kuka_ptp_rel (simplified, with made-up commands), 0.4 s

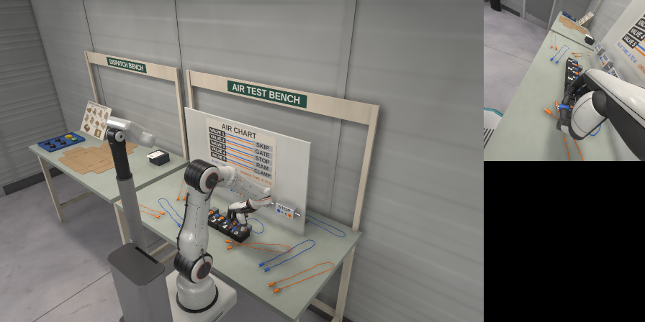R joints 3 7 126 -114 -68 94, 443 127 981, -15 5 -99, 26 97 1, 0, tips 23 51 155, 28 78 156, 9 64 89, -14 61 79, -31 59 72. Torso joints 547. Base. Camera -537 -763 2063, 67 57 -46, 64 -77 -2

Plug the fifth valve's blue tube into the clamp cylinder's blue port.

PTP_REL {A1 1.66, A2 -6.88, A3 4.46, A4 2.48, A5 11.07, A6 1.95}
GRIP(0.1)
